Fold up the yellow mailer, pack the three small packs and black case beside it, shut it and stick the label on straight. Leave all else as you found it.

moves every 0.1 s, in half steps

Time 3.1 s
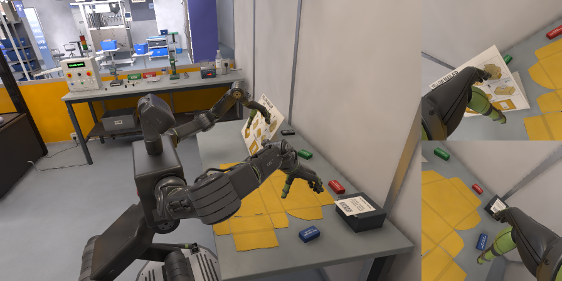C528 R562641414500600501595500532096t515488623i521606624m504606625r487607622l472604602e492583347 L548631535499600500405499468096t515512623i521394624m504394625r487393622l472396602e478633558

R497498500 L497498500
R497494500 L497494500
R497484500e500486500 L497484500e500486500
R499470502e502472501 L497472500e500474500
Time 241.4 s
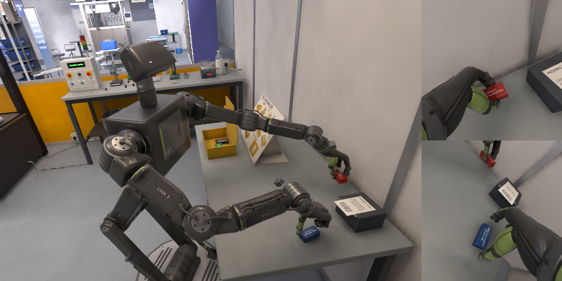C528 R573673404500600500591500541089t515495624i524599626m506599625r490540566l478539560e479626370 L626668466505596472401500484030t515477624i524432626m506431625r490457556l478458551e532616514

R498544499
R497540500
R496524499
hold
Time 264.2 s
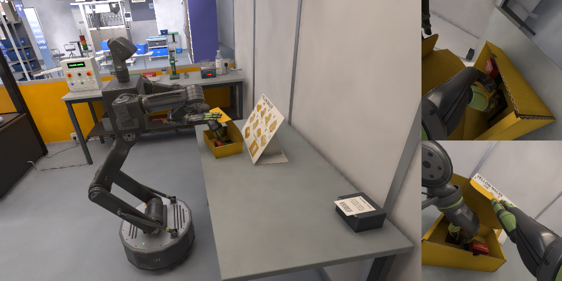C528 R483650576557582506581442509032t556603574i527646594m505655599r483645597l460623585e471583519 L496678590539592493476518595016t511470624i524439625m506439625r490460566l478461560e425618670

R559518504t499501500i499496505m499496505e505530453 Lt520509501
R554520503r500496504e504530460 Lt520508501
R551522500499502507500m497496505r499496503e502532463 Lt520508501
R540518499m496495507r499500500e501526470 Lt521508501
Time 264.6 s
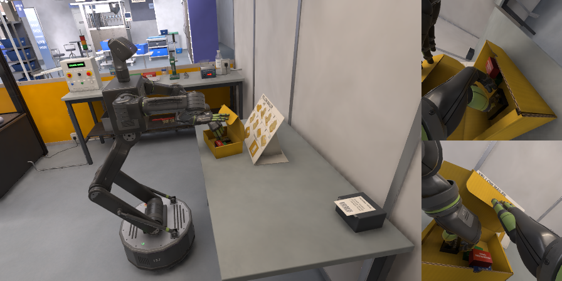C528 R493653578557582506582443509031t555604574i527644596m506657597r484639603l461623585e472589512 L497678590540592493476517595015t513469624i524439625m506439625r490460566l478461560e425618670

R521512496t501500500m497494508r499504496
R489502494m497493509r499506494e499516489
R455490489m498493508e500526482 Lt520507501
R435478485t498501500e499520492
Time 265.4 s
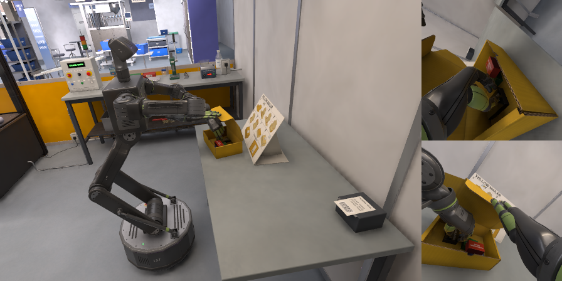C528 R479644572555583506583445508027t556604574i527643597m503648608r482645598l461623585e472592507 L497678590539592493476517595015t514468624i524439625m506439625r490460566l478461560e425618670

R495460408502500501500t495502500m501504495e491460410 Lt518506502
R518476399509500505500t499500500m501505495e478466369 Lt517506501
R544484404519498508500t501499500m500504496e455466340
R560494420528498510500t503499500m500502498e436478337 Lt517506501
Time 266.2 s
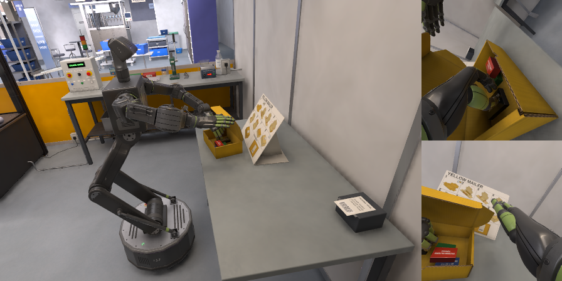C528 R497638541544583535589455495030t556604574i527644597m504653602r482645598l461623585e449583454 L497678590539592494476517595015t514469625i524439625m506439625r490460566l478461560e425618670

R571504444534496512500 Lt515504500
R573504446536496513500
R571506447536496513500
R571506447536498513500 Lt515503501
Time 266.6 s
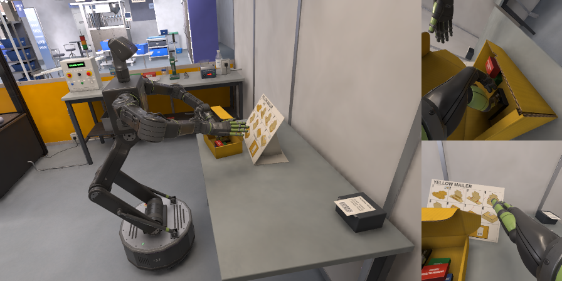C528 R510639531535576554593465489030t556604574i527644597m504653602r482645598l461623585e437586443 L497678590539592494476517595015t513469624i524439625m506439625r490460566l478461560e425618670

R571504447534498512500
R555504457528498510500
R528502479
Lt515503502
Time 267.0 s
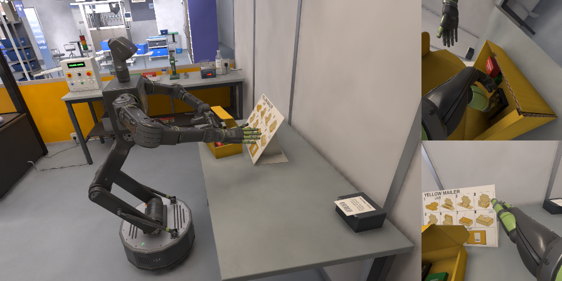C528 R522639522528565571596476484030t556604574i527644597m504653602r482645598l461623585e435589441 L497678590539592494475517595015t513469624i524439625m506439625r490460566l478461560e425618670

Lt515502502
hold
hold
hold
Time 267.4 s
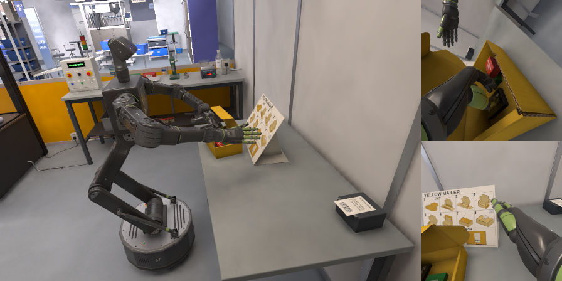C528 R522639522528565571596476484030t556604574i527644597m504653602r482645598l461623585e435589441 L497678590539592494475517595014t513468625i524439625m506439625r490460566l478461560e425618670

R503500503
Lt515502500
hold
hold
hold
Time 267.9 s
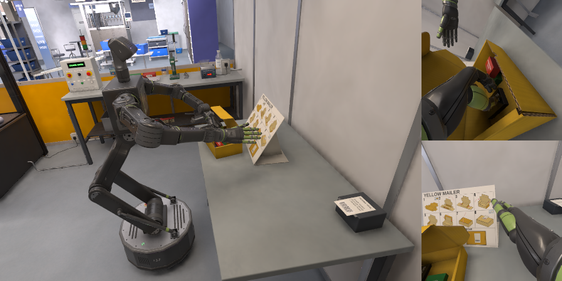C528 R523639523528565571596476484030t556604574i527644597m504653602r482645598l461623585e435589442 L497678590539592494475517595014t513468624i524439625m506439625r490460566l478461560e425618670

hold
Rt510492504i499495505m500498502r500499501
Rt522467520i498484515m501487511r501475518l500492507 Lt514502501
Rt514437538i498474521m502475518r504430520l506457519
Rt481414545i498473519m502462519r507402487l515424501
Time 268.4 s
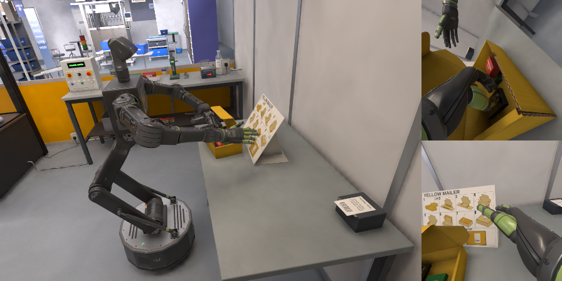C528 R523639522528565571596476484052t576563601i525624614m505635616r485598620l464598601e435589442 L497678590539592494475517595014t513468624i524439625m506439625r490460566l478461560e425618670

Rt442413531m501465513r507422453l517427470
Rt449441514i499486507r504463450l507458457
Rt465469500l505489473
Rt488488497r500500492l504500490
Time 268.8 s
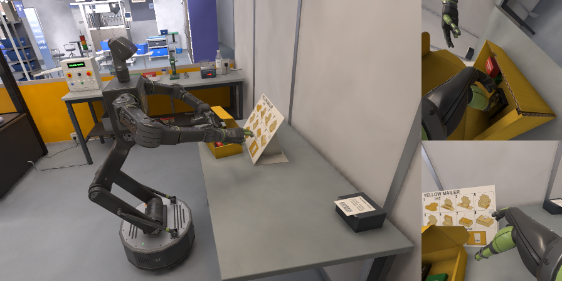C528 R522639523528565571596476484096t520490624i524607624m506607625r490540568l477539563e435589442 L497678590539592494475517595014t513468624i524439625m506439625r490460566l478461560e425618670

Rt493496498l502500497
hold
Rr500500499
Rt499499500e493516497
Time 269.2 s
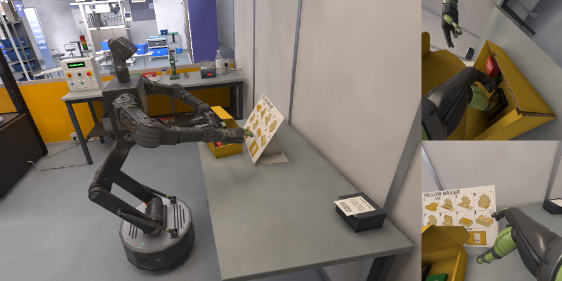C528 R523639523528565571596476484096t515488623i524606624m506606625r490540566l479539560e435589442 L497678590539592494475517595014t513468624i524439625m506439625r490460566l478461560e425618670

Re491528495 Le500506497
Re490532497
Re490528497 Lt515502500
Re490528497
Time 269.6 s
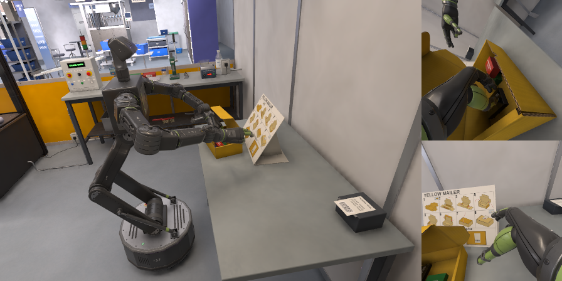C528 R522639523528565571596476484096t515487623i524606624m506606625r490540566l479539560e433595441 L497678590539592494475517595014t513468624i524439625m506439625r490460566l478461560e425617670

R500500500e491526498
Re491524498
Re492530501
Re492530501 Lt514501501
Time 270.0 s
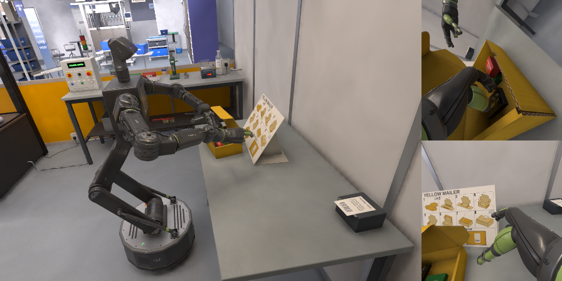C528 R522639523528565571596476484096t515488623i524606624m506606625r490540566l479539560e431601441 L497678590539592494475517595014t513468623i524439625m506439625r490460566l478461560e425617670

Re490532502
Re492532504 Lt515501502
Re491536505
R500500503e491536505
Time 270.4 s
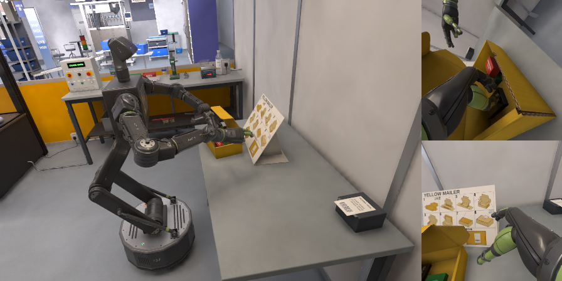C528 R522639523528565571596476484096t515488623i524606624m506606625r490540566l479539560e429608441 L497678590539592494475517595013t513467624i524439625m506439625r490460566l478461560e425617670

Re491538508 Lt515502501
Re488546511
Re489548514
Re488552518
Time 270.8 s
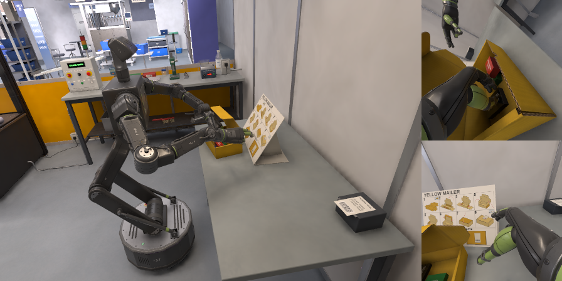C528 R522639523528565571596476484096t515488623i524606624m506606625r490540566l479539560e427617443 L497678590539592494475517595013t513467625i524439625m506439625r490460566l478461560e425617670

Re487558523
Re487562528
R500500503e488566537 Lt515502500
Re489568545
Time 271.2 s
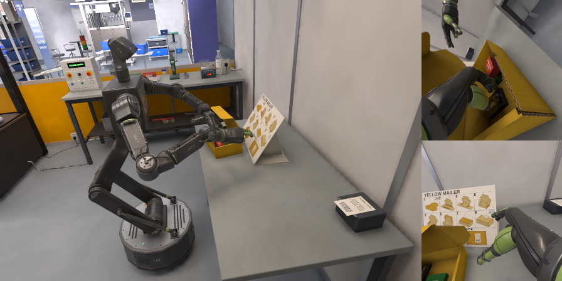C528 R522639523528564571596476484096t515488623i524606624m506606625r490540566l479539560e424630449 L497678590539592494475517595013t513467624i524439625m506439625r490460566l478461560e425617670

Re490560544
hold
hold
Re502504504
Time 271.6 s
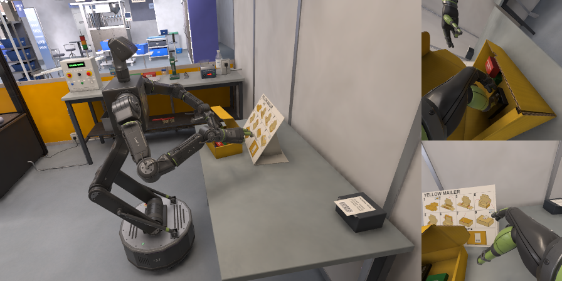C528 R522639523528564571596476484096t515488623i524606624m506606625r490540566l479539560e422638455 L497678590539592494475517595013t513467624i524439625m506439625r490460566l478461560e425617670

hold
Rt500501501i500498501m500499500
Rt500512501i500485501m500488500
Ri500486501
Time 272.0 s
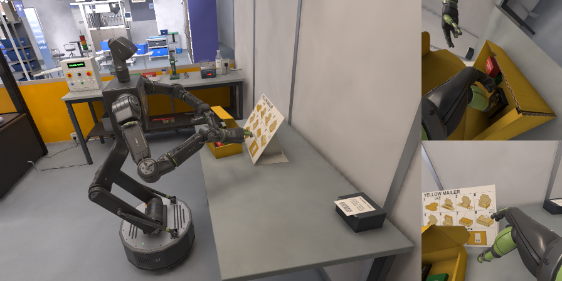C528 R522639523528564571596476484089t515494624i524597626m506600625r490540566l479539560e422638455 L497678590539592494475517595014t513467624i524439625m506439625r490460566l478461560e425617670

R500500500t500515501i500489500m500488500 Lt515503501
Rt500512500i500491499m500488500
Rt500507500i500496500m500490500
Rt500505500i500495500m500495500
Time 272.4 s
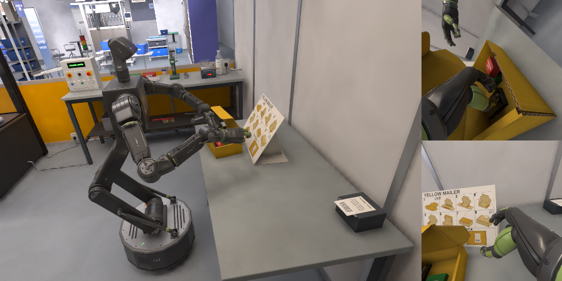C528 R522639523528564571596476484064t515507624i524587625m506586625r490540566l479539560e422638455 L497678590539592494475517595014t513467624i524439625m506439625r490460566l478461560e425617670

Rt500504500l500500499
Rt500511500i500494500m500497499r500501498l500501498
Rt500504500i500498500m500497500r500500499l500500499
Rt500498500i500500499m500499500r500500501
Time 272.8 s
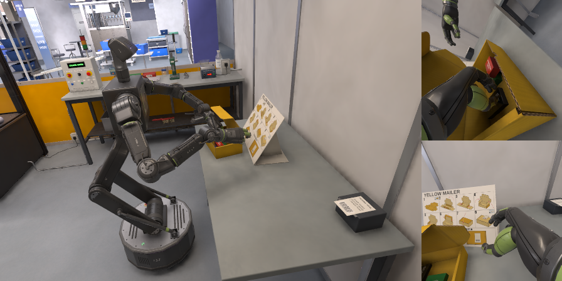C528 R522639523528564571596476484054t515514624i524582625m506584625r490540565l479539559e422638455 L497678590539592494475517595014t513467624i524439625m506439625r490460566l478461560e425617670

Ri500502500l500500501
Rr500500501 Lt515503502
R526500513499494502500
R562504535499488502500
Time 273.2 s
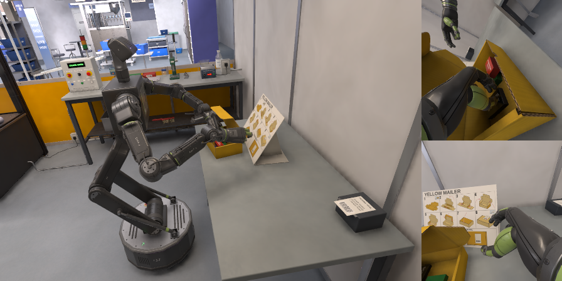C528 R526639524526565571596476487060t515509624i524584625m506584625r490540566l478539560e425638456 L497678590539592494475517595014t513467625i524439625m506439625r490460566l478461560e425617670

R588506551500484500500
R595508554500484500500
R579512559498486499500
R554518567498490499500 Lt515502500
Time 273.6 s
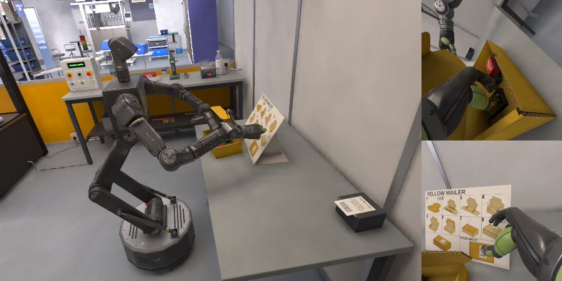C528 R543642537517565574597476498060t515509624i524584625m506584625r490540566l478539560e442635469 L497678590539592494475517595014t513467625i524439625m506439625r490460566l478461560e425617670

R520526568500494500500
R488530560
R465528536500500500500
R457518509 Lt515503501
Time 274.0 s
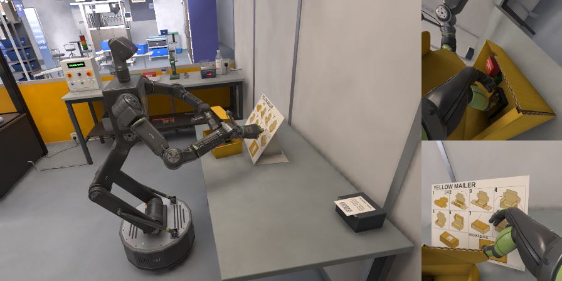C528 R540648547516565574597476500060t515509624i524584625m506584625r490540566l478539560e444639476 L497678590539592494475517595013t513467624i524439625m506439625r490460566l478461560e425617670

R454514491
R454516486 Lt515504501
R455518492
R454520499
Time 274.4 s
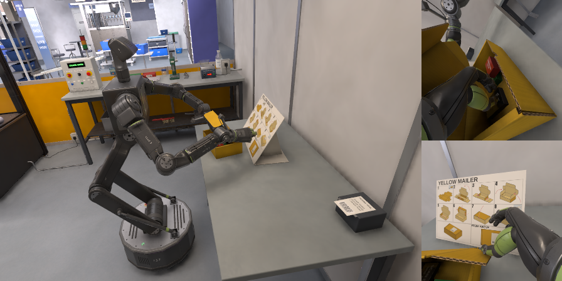C528 R531651545516565574597476500058t515511624i524584625m506584625r490540566l478539560e436642471 L497678590539592494475517595013t513467624i524439625m506439625r490460566l478461560e425617670

R456518510
R457514524t500495500
R464510541t500491500
R478496546t500492500 Lt511507502
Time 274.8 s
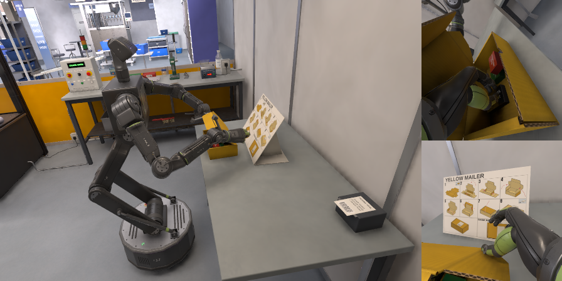C528 R524653549516565574597476500058t515512624i524584625m506584625r490540566l478539560e431646471 L496678589539592493475517595009t519463623i524439625m506439625r490460566l478461560e425618670

R491488549 Lt508510503
R503484547t500495500 Lt506512503
R513482544 Lt505514504
R522484543t500498500 Lt504515504
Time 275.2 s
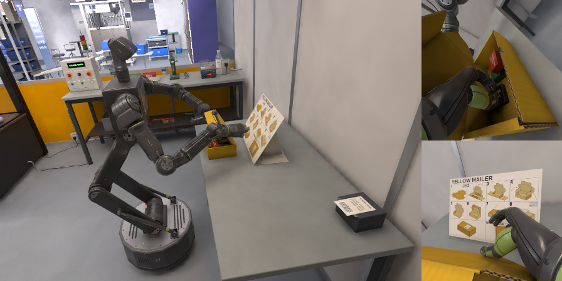C528 R524650559516565574597476500063t515506625i524584625m506584625r490540566l478539560e434648478 L496678589538592493475518595008t520462623i524439625m506439625r490460566l478461560e425618670

R526488544t500502500 Lt503516504
R531494548 Lt503516503
R535496546t500503500 Lt504514502
R536500542 Lt506512502
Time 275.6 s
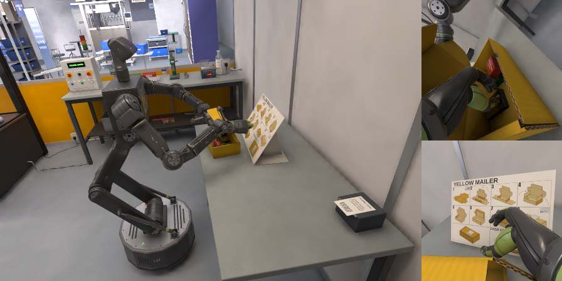C528 R530648566514565575597477502061t515508625i524584625m506584625r490540566l478539560e441646485 L496678589539592493475517595016t513470624i524439625m506439625r490460566l478461560e425617670

R526502529
Lt511507502
R487502497 Lt512506502
R465500474 Lt512505502
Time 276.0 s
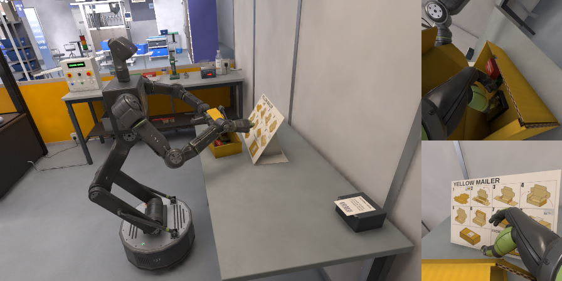C528 R531648567514565575597477502060t515509625i524584625m506584625r490540566l478539560e443646488 L496678590539592494475517595018t511472625i524439625m506439625r490460566l478461560e425617670

R459498452 Lt513504502
R469498431 Lt513504502
R486496419 Lt513504502
R502490412
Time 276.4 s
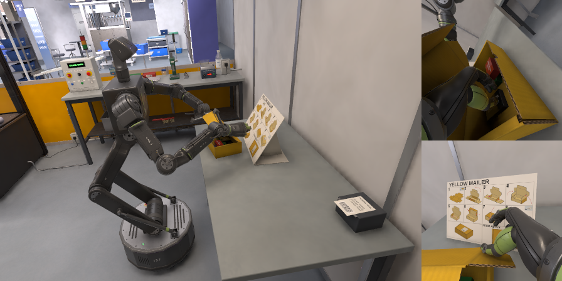C528 R526647555516565574597476500057t517513625i524584625m506584625r490540566l478539560e435646476 L496678590539592494475517595016t511469625i524439625m506439625r490460566l478461560e425618670

R507490434t498495499 Lt514504501
R505494468t498495499
Rt498496499 Lt515503501
R502500501t498497500 Lt515502501
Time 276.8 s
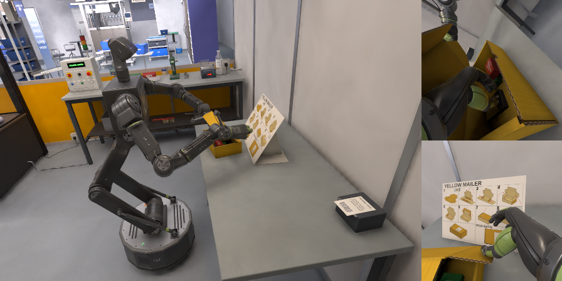C528 R527646546516565574597476500060t515509624i524584625m506584625r490540566l478539560e434643470 L496678590539592494475517595016t511470625i524439625m506439625r490460566l478461560e425617670

Lt515502501
Lt515501500
R507498472 Lt516501500
R515494437t499500500
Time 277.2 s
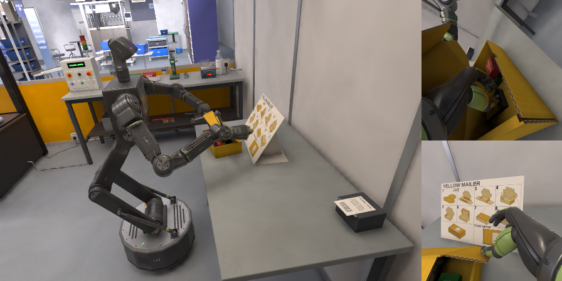C528 R528646542516565574597476500062t515508624i524584625m506584625r490540566l478539560e434643469 L496678590539592494475517595015t512469624i524439625m506439625r490460566l478461560e425617670

R501500426502506494500 Lt516501501
R472514439507512488500 Lt516501501
R437528472511518480500t500501500
R415534503515522476500t501501500 Lt516500500
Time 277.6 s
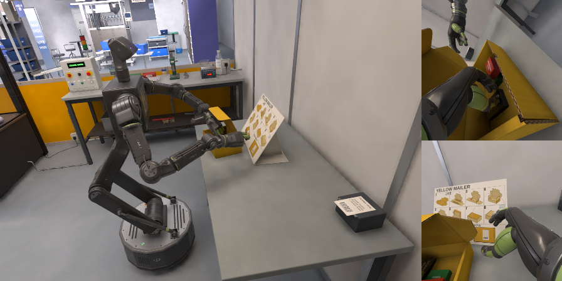C528 R520649532530559575593466488061t514508624i524584625m506584625r490540566l478539560e421645461 L497678590539592494475517595016t512469624i524439625m506439625r490460566l478461560e425617670

R404538523515522476500
R406540530515524476500 Lt516499500
R424530546511518483500
R446518570508510491500 Lt516499501
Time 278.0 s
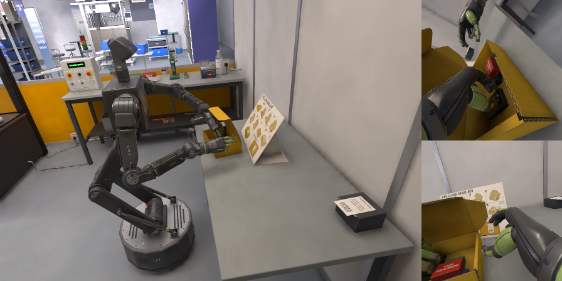C528 R503655540549546574585455472061t515509624i524584625m506584625r490540566l478539560e393661478 L497678591539592494475517595014t512468624i524439625m506439625r490460566l478461560e425617670

R463510586 Lt517499501
R474508589
R483500587
R493492579499500502500
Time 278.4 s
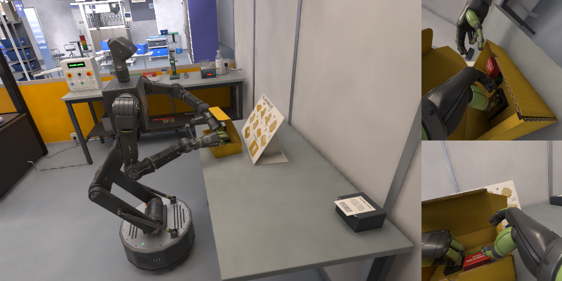C528 R498656559550545574584455470061t515509624i524584625m506584625r490540566l478539560e386667500 L497678591539592494475517595014t513467625i524439625m506439625r490460566l478461560e425617670

R513478557499498504500
R536464532499496504500 Lt517500500
R551456516499494507500e584498491
R554454510498492512500e604490464
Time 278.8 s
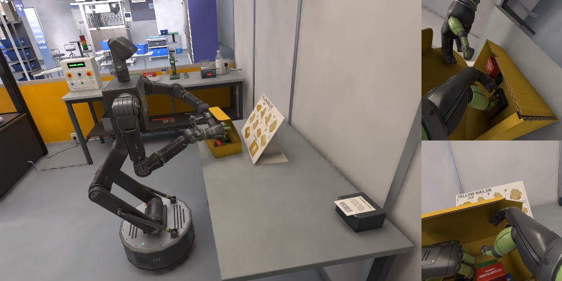C528 R504650566547547575586457473061t515509624i524584625m506584625r490540566l478539560e396667507 L497678591539592494475517595013t513467624i524439625m506439625r490460566l478461560e425617670

R558456508496490515500e617480451
R561460511495490516500e624468449
R562474512496490515500e611462461
R564490513496492512500m501501500
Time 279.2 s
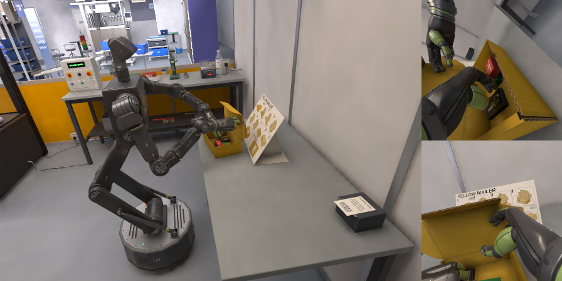C528 R517642569534555576593467482060t515509624i524584625m506583625r490540566l478539560e420661498 L497678591539592494475517595014t513467624i524439625m506439625r490460566l478461560e425617670

R558504514497494507500
R550510512m501502500 Lt517500499
R531508507
hold
